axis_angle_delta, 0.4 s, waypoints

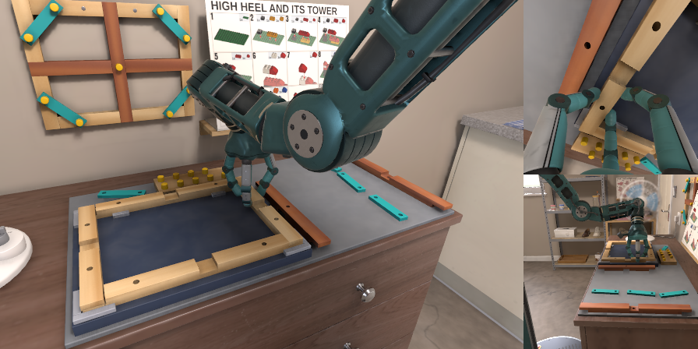R 488 -167 47, 0 -2 -100, 42 91 -2, 35, tips 0 -26 153, 22 13 153, -22 13 153. Base. Camera 102 296 386, 55 -71 -44, -78 -62 3

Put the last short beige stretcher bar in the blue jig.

position: 0.0 0.0 0.0; rotation: -0.53 -0.85 0.01 0.1; gripper: 3.9; thumb: 0.0 -0.3 0.0; index: 0.2 0.1 0.0; middle: -0.2 0.1 0.0
base: 0.0 0.0 0.0
